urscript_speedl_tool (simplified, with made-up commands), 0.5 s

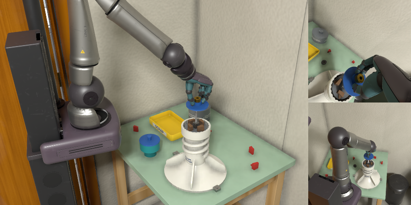R 131 612 1109, 0 100 0, 84 0 54, 24, tips 15 26 124, 24 64 125, 6 64 126, -10 41 56, -21 41 52. Base. Camera 1577, -2 48 87, 100 4 0

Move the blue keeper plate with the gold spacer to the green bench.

speedl(in_tool([0.032, 0.177, 0.126, 0.01, 0.00, -0.16]), a=5)
rq_move(232)
set_thumb([0.000, 0.000, 0.000])
set_index([0.000, 0.000, 0.000])
set_middle([0.000, 0.000, 0.000])
set_ring([0.000, 0.004, -0.001])
set_little([-0.001, 0.002, -0.002])
set_base([0.000, 0.000, 0.000])
